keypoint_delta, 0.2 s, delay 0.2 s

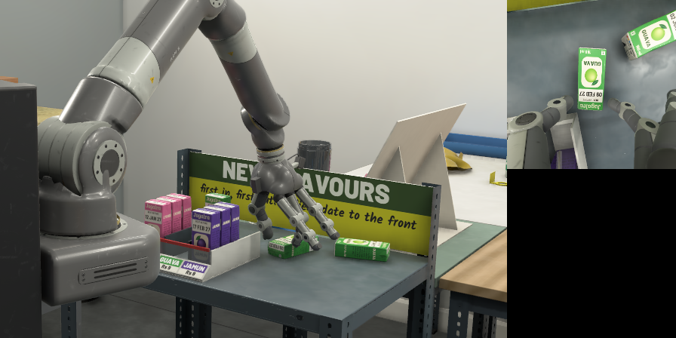R 77 507 1804, 16 98 13, 71 -3 -70, 62, tips 0 -45 176, 30 125 157, 0 40 178, -30 125 156. Base. Camera 560, 1 20 98, 100 -3 0

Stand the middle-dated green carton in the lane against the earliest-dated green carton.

R500524500521498480480500521t500507499i500500500m500491499r500500500 B500500500
